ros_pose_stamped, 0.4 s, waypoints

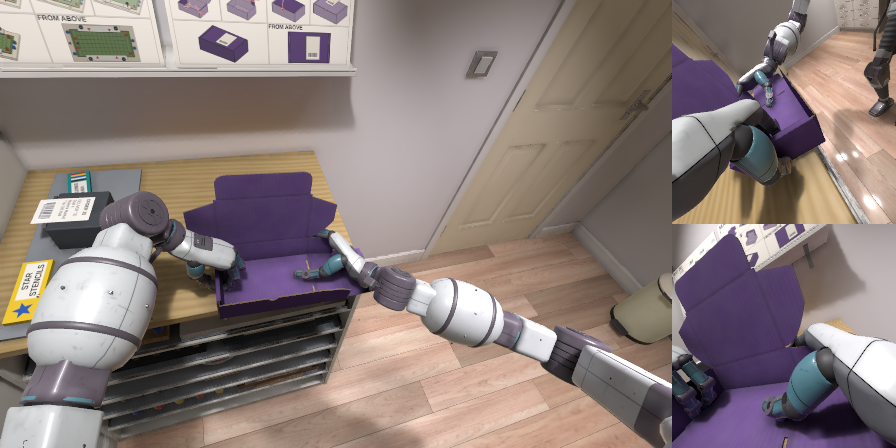R 777 -29 904, 45 77 -45, 89 -34 29, 73, tips 32 14 153, 30 105 154, 6 110 155. L 783 182 912, 0 0 -100, 25 97 0, 9, tips 22 -47 150, 30 -75 153, 5 -76 153. Base. Camera 330 243 1630, 52 -42 -74, -50 -86 14
right_pose: {position: {x: 0.7775, y: -0.0292, z: 0.9038}, orientation: {x: -0.656, y: -0.543, z: -0.492, w: 0.183}}
right_gripper: {position: 0.0726}
right_thumb: {thumb_x: 0.0320, thumb_y: 0.0143, thumb_z: 0.1533}
right_index: {index_x: 0.0303, index_y: 0.1051, index_z: 0.1542}
right_middle: {middle_x: 0.0058, middle_y: 0.1096, middle_z: 0.1546}
left_pose: {position: {x: 0.7832, y: 0.1819, z: 0.9118}, orientation: {x: 0.124, y: 0.992, z: 0.001, w: 0.002}}
left_gripper: {position: 0.0086}
left_thumb: {thumb_x: 0.0222, thumb_y: -0.0466, thumb_z: 0.1503}
left_index: {index_x: 0.0299, index_y: -0.0749, index_z: 0.1534}
left_middle: {middle_x: 0.0055, middle_y: -0.0763, middle_z: 0.1529}
base: {forward: 0.0000, left: 0.0000, turn_left: 0.000}

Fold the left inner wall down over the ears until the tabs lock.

right_pose: {position: {x: 0.7779, y: -0.0280, z: 0.8932}, orientation: {x: -0.655, y: -0.546, z: -0.491, w: 0.180}}
right_gripper: {position: 0.0766}
right_thumb: {thumb_x: 0.0211, thumb_y: 0.0100, thumb_z: 0.1531}
right_index: {index_x: 0.0302, index_y: 0.1048, index_z: 0.1543}
right_middle: {middle_x: 0.0058, middle_y: 0.1095, middle_z: 0.1547}
left_pose: {position: {x: 0.7838, y: 0.1813, z: 0.9124}, orientation: {x: 0.125, y: 0.992, z: 0.000, w: 0.001}}
left_gripper: {position: 0.0005}
left_thumb: {thumb_x: 0.0243, thumb_y: -0.0658, thumb_z: 0.1439}
left_index: {index_x: 0.0291, index_y: -0.0603, index_z: 0.1494}
left_middle: {middle_x: 0.0061, middle_y: -0.0687, middle_z: 0.1510}
